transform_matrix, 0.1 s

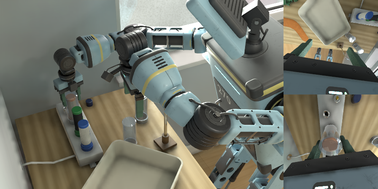R 625 -392 165, 0 0 -100, -94 -33 0, 57. L 468 0 426, 0 0 -100, 0 -100 0, 110. Base. Camera 729 874 1201, -24 -73 -63, -95 32 -1
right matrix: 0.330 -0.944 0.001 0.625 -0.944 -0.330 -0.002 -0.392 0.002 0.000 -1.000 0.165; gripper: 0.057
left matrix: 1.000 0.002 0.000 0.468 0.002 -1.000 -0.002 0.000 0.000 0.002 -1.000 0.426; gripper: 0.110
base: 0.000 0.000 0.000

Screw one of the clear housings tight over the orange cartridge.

right matrix: 0.303 -0.953 0.000 0.625 -0.953 -0.303 -0.002 -0.393 0.002 0.000 -1.000 0.165; gripper: 0.072
left matrix: 1.000 0.002 0.001 0.468 0.002 -1.000 -0.002 0.000 0.001 0.002 -1.000 0.426
